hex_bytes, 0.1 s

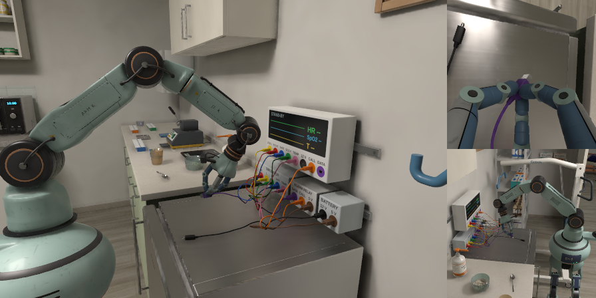R -51 368 889, -50 85 14, 6 -13 99, 6, tips 0 -13 145, 5 3 142, -12 8 146. Base. Camera 483, 0 24 97, 100 0 0

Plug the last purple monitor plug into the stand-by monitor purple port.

7A87E879076D78F930FFF80080D7F47F37FF7FA80D7F87F3800800800
